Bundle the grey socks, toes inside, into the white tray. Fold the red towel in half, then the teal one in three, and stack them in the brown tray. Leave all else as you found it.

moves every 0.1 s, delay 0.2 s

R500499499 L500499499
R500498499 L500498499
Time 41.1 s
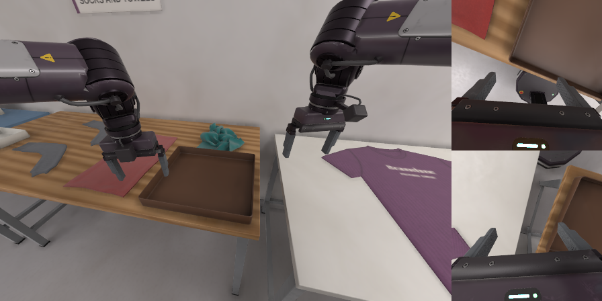C536 R556566339500600500401500484110e591499271 L442580329500600500599500516110e409503260 E492535

R500496499e498496502 L500496499e501496502
R500491498e499491502 L499491499e500492502
R500487498e499487502 L499487498e500488502
R499483499e499484503 L500484498e501484502
R499480499e498481503 L500480499e502481502
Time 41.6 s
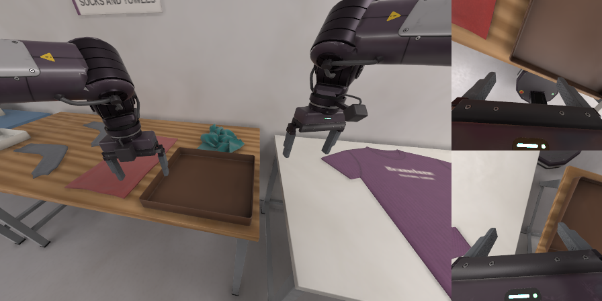C536 R557566339500600500401500484110e591500271 L442580329500600500599500516110e409504260 E492535

R500477499e497479502 L500477499e502479502
R500473499e495477501 L500474499e503478501
R500474498e496477501 L500474499e503478501
R500478498e498479502 L499478499e501480502
R499479499e498480503 L500479499e501480502
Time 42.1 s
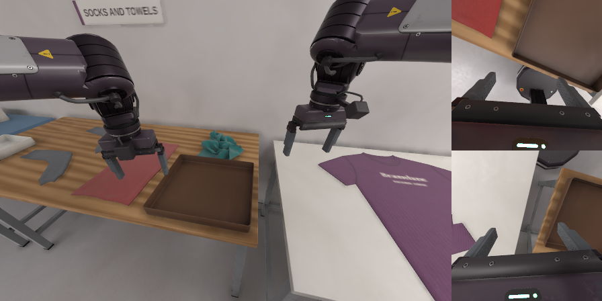C536 R556565339500600500401500484110e591500271 L442578329500600500599500516110e409504259 E492535

R499479499e498480503 L500479499e502480502
R500480499e498480503 L500480499e501481502
R500479499e498480502 L500479498e501481502
R500479499e498480502 L500480498e501481502
R500480498e499480503 L499481499e501481502
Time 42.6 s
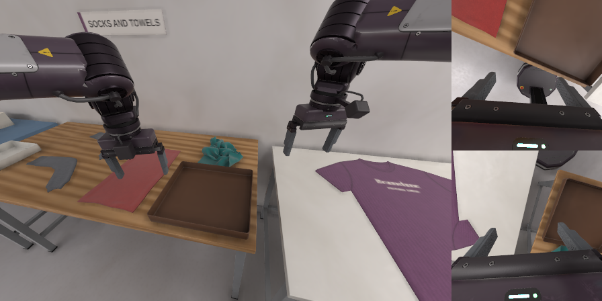C536 R557565339500600500401500484110e590500271 L442578329500600500599500516110e410503259 E492535

R499479498e499480503 L499480499e501480502
R499480499e498480503 L500479499e501480503
R500479499e497479502 L500478499e502480502
R500479499e498480502 L500479498e501480502
R500478498e498480503 L500479498e501480502
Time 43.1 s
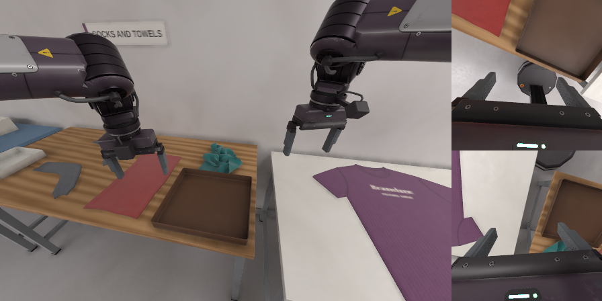C536 R556565339500600500401500484110e591500271 L442578329500600500599500516110e410504259 E492535

R500479498e498480503 L500480499e501480503
R499479499e498480503 L499479499e502480503
R499479499e498479503 L499478499e502480502
R500479499e498479502 L500478499e502480502
R500479498e498479502 L500479498e501480502
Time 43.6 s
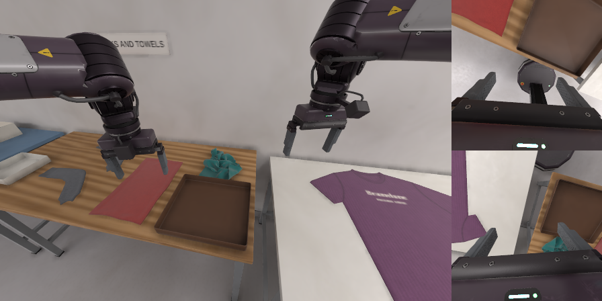C536 R556565339500600500401500484110e590500271 L442578328500600500599500516110e410504259 E492535

R500479498e498480503 L500480498e501480502
R500479498e498480503 L500479498e502480502
R500480499e498480503 L500481499e501481503
R499480499e498480503 L500480499e501481503
R499479499e498480503 L499480499e501480502
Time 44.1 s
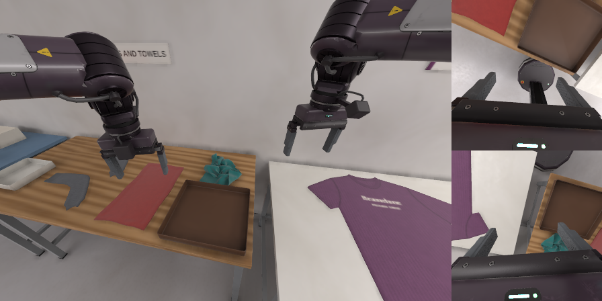C536 R557565339500600500401500484110e591500271 L442578328500600500599500516110e410503259 E492535

R500479498e498480502 L499478498e502480502
R500480498e498480502 L500479498e501481502
R500482498e499481503 L500483498e501482503
R500486498e501484504 L500487499e500484504
R499491499e500489504 L500492499e500489504
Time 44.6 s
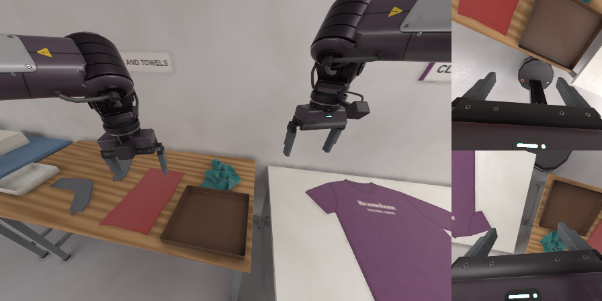C536 R557565339500600500401500484110e591500271 L442578328500600500599500516110e409504259 E492535

L500496499
hold
L499498498
R500498498
hold
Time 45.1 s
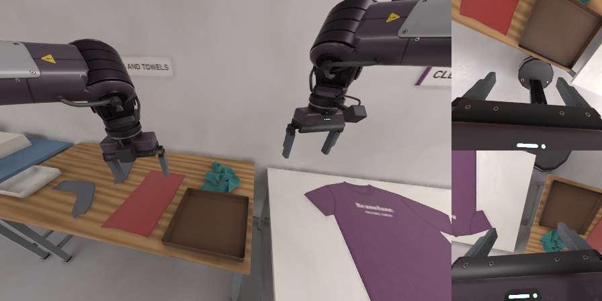C536 R556567339500600500401500484110e591499271 L442580328500600500599500516110e409503260 E492535

hold
B500501500
B501504499
B502507498
B504511497
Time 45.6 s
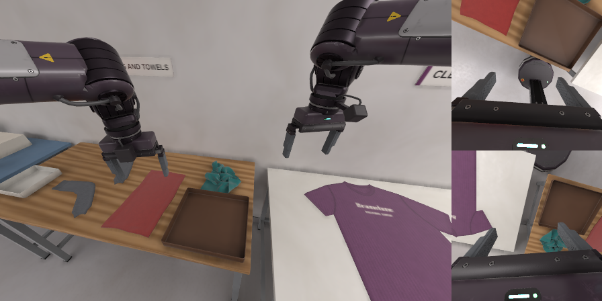C536 R556567339500600500401500484110e591499271 L442580328500600500599500516110e409503259 E492535

B505515496
B506519495
B507523494
B508526493
B509529491
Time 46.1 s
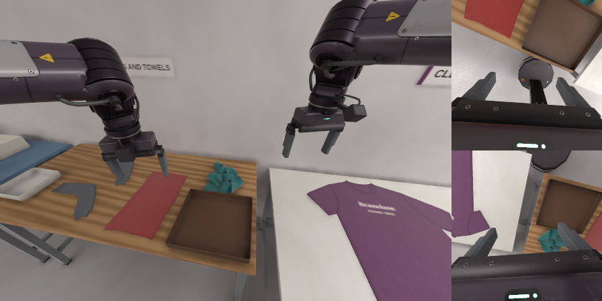C536 R556567339500600500401500484110e591499271 L442580328500600500599500516110e408503259 E492535

B510533491
B512536490
B513539489
B513542489
B514545488
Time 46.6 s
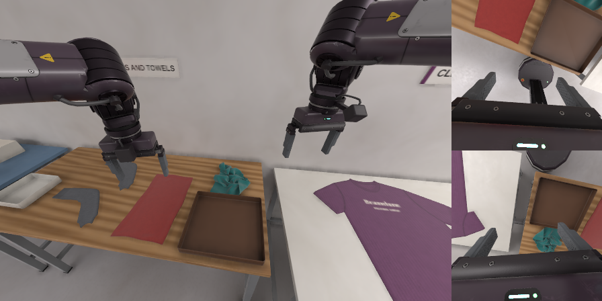C536 R556566339500600500401500484110e593499271 L442580328500600500599500516110e410503259 E492535

B515547487
B516550486
B517553485
B518555485
B518557485
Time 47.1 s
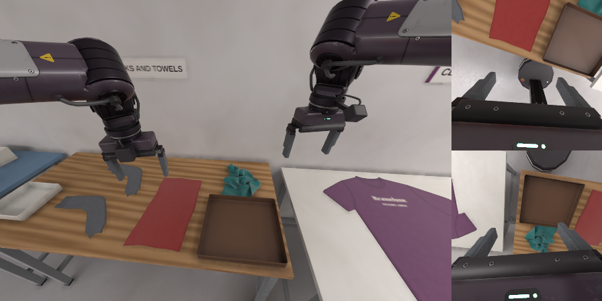C536 R556567339500600500401500484110e594499271 L442580328500600500599500516110e411503259 E492535

B519559484
B519561483
B520562482
B521563482
B521565482
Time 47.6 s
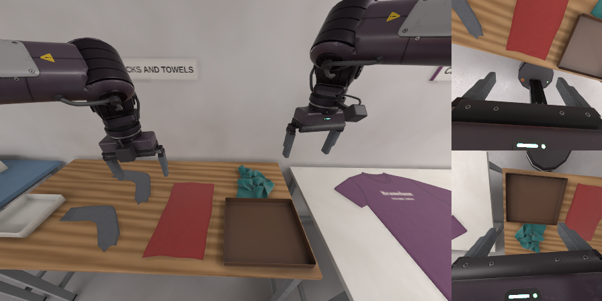C536 R556567339500600500401500484110e594499271 L442580328500600500599500516110e412503258 E492535

B521566482
B522567482
B522568481
B522568481
B522568481
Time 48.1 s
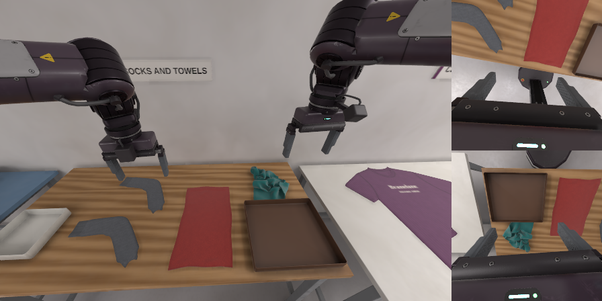C536 R556566339500600500401500484110e595499271 L442580328500600500599500516110e412503258 E492535

B522568482
B522567482
B522567481
B522567481
B521566482
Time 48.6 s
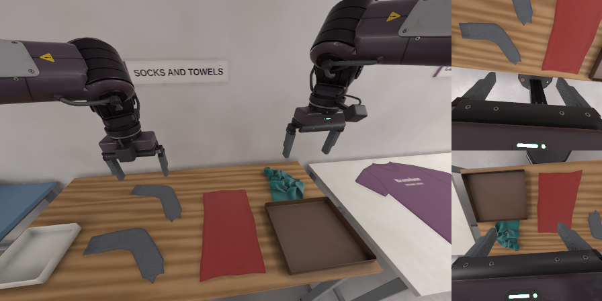C536 R556566339500600500401500484110e595499271 L442580328500600500599500516110e413503258 E492535

B521565482
B521564482
B520562483
B519560484
B519558484
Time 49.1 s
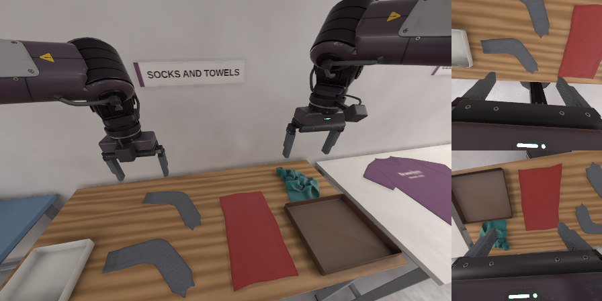C536 R556566339500600500401500484110e595499271 L442580328500600500599500516110e413503258 E492535

B519557484
B518555485
B517552485
B516550486
B515547487
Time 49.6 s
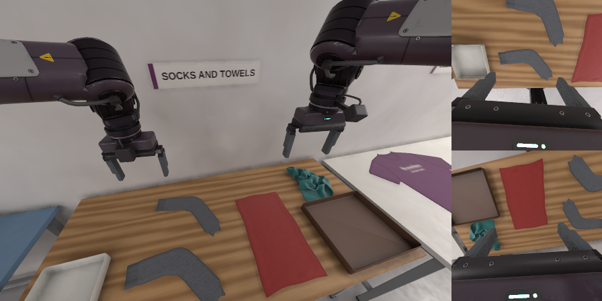C536 R556566339500600500401500484110e594499271 L442580328500600500599500516110e412503258 E492535

B514544488
B513541489
B512539489
B511535490
B510532491
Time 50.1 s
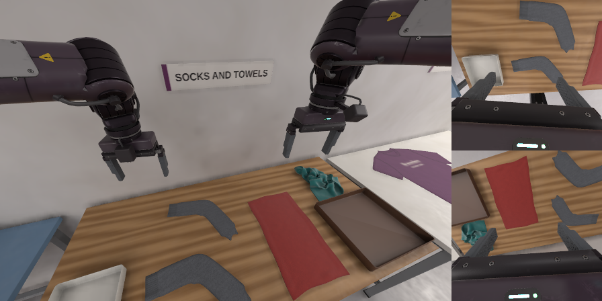C536 R557566339500600500401500484110e594499271 L442580328500600500599500516110e411503259 E492535

B509529492
B508526493
B506522494
B505518495
B505514496
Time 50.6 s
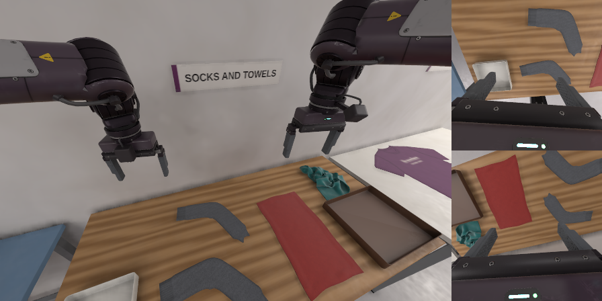C536 R557566339500600500401500484110e593499271 L442580328500600500599500516110e411503259 E492535

B504510497
B502507498
hold
hold
hold
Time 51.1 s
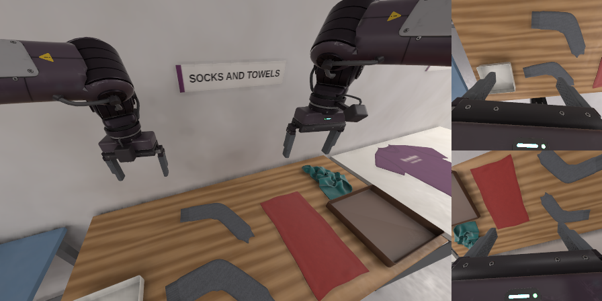C536 R557566339500600500401500484110e592499271 L442580328500600500599500516110e410503259 E492535

hold
hold
hold
hold
hold
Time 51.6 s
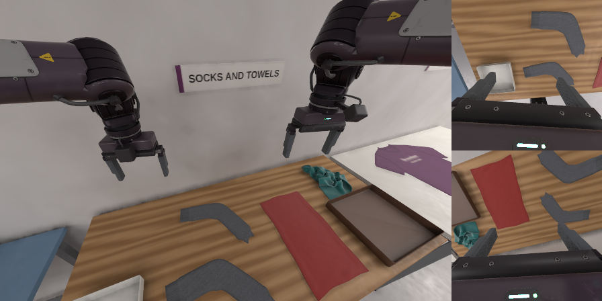C536 R556566339500600500401500484110e591499271 L442580328500600500599500516110e409503259 E492535

hold
hold
E504512
E514537
E524565
E529579
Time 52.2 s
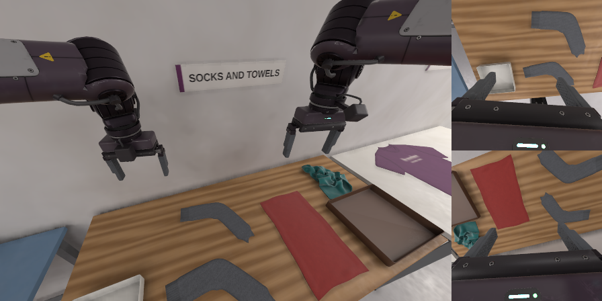C536 R557566338500600500401500485110e591499271 L442580329500600500599500516110e409503260 E492536

E527572
E518547
hold
hold
hold
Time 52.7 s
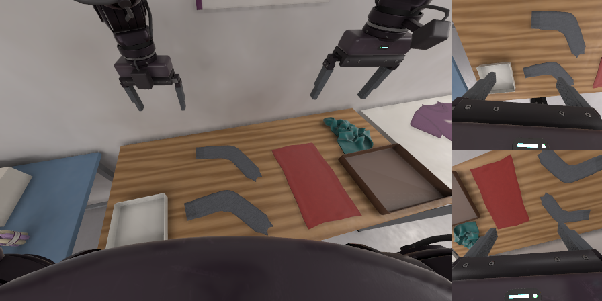C556 R570560334500600500400500497110e596492262 L455573338500600500600500503110e414496274 E499556

hold
hold
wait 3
R500500498500498501500
R501500496500497502500
R502500495500495504500
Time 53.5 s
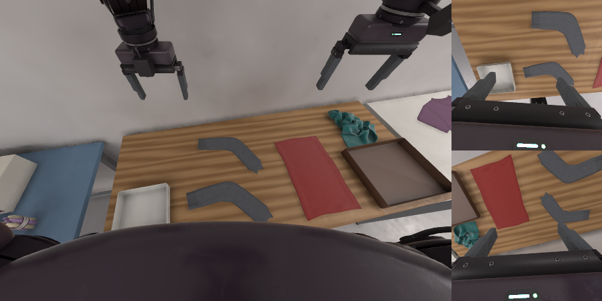C558 R571559334500600500400500498110e596492262 L456573339500600500600500502110e414496276 E500557

R502501494500493505500
R502502493500492506500
R502502492500490507500
R502502492500488508500
R501503491501487509500
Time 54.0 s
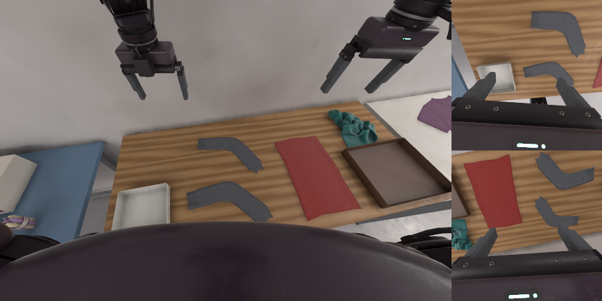C558 R572560331491600499402491486110e601494259 L456573339500600500600500502110e414496276 E500557

R500503489502486511500
R500503488502484512500
R499504487503482513500
R498505487505480515500
R495504487507479516500
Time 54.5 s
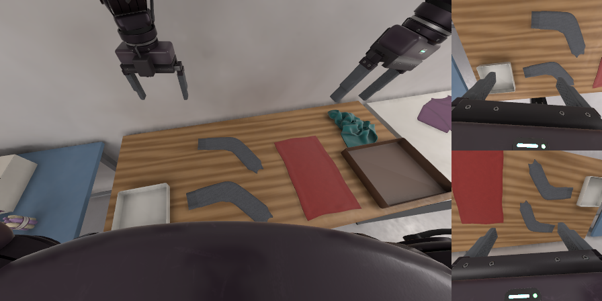C558 R573562326471596496413472459110e609500254 L456573339500600500600500502110e414496276 E500557

R493504486509478517500
R491503485511476519500
R489502484513475520500e519529493
R487501484515475521500
R485501484518475522500
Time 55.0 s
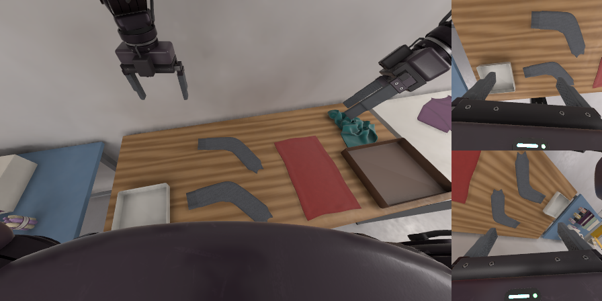C558 R570565319443582492452459422110e620512248 L456573339500600500600500502110e414496276 E500557

R482500483520474524500
R481499480521475526500
R484501477519477527500
R488507475512482526500
R492512475503488523500e504529500
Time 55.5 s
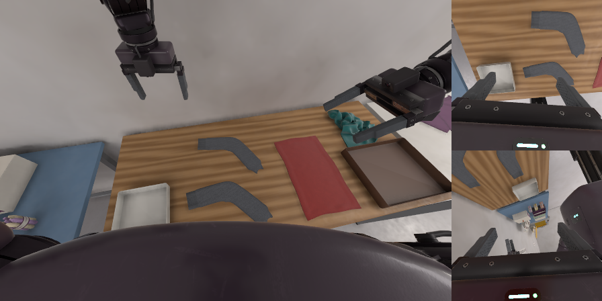C558 R562565310417553482510483402110e630533244 L456573340500600500600500502110e414496276 E500557

R494514478497492519500e502521501
R493516483496495515500e501520502
R490522490496497511500e500522506
R486528499498499506500e499525510
R480535506e496529515
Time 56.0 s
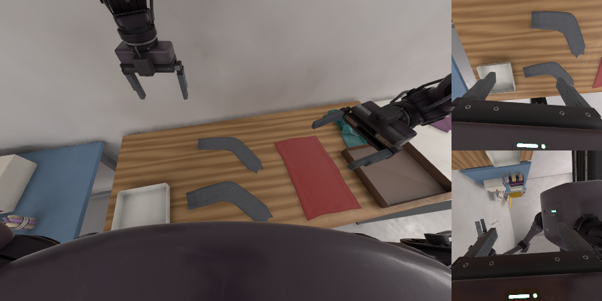C558 R558573300407519468532494405110e632550244 L456572340500600500600500502110e414496276 E500557

R474538510500500499500e495530519
R470539511500499497500e492529524
R466538510501498496500e491525527
R463537509502497494500e489521530
R462536507502496493500e486518531
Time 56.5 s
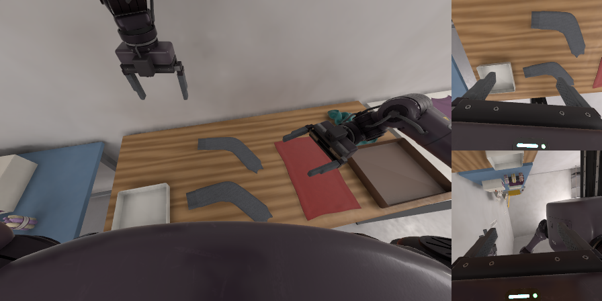C558 R546593305408517465534493406110e630565252 L456573340500600500600500502110e414496276 E500557

R462535505503496492500e486513533
R463535503503495490500e484508533
R465534502504495488500e483504535
R468534501505494487500e482498534
R472534500506494487500e481495534
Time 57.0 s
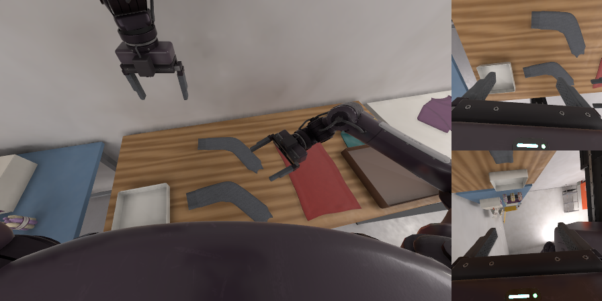C558 R525614308415532458541492409110e622573269 L456573339500600500600500502110e414496276 E500557

R477534500507494486500e480492533
R483534501508494485500e480489530
R489533503509495484500e480486528
R495532505509495484500e479484527
R501530507510495484500e480483523
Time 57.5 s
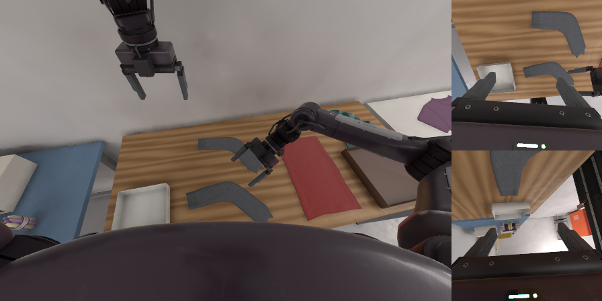C558 R513633309432558455550491414110e612570286 L456573339500600500600500502110e414496275 E500557

R507528510511496484500e481481521
R511526513512496484500e480480521
R515523516512496484500e480479518
R518519518511497485500e481480515
R520515519511498486500e483479514
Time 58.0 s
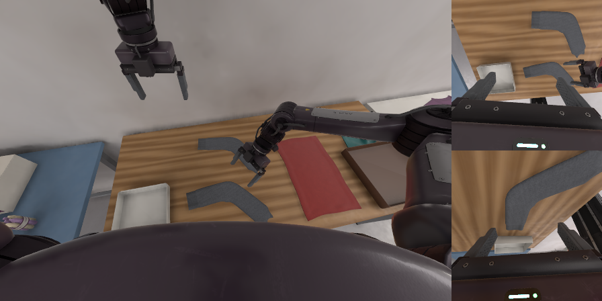C558 R515649315457583464555493417110e602560298 L456573339500600500600500502110e414496275 E500557

R522512520511498487500e484478511
R523509521511498487500e485482509
R522506521510498488500e485483508
R522504520509498490500e487484506
R521502519509499491500e487486505
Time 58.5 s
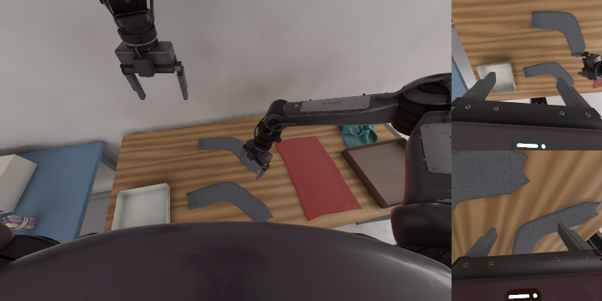C558 R527657327481596482557496418110e593549304 L456573339500600500600500502110e414496275 E500557

R518500517508499492500e489489504
R516498515507499493500e490490503
R513498512505499494500e491493503
R510498509504500496500e493493502
R508498506503500497500
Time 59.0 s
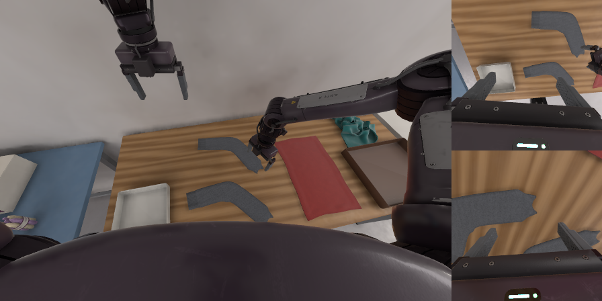C558 R536658337495600495559499419110e588541306 L456573339500600500600500502110e414496275 E500557

R504498503502500498500
hold
hold
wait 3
R501499497
hold
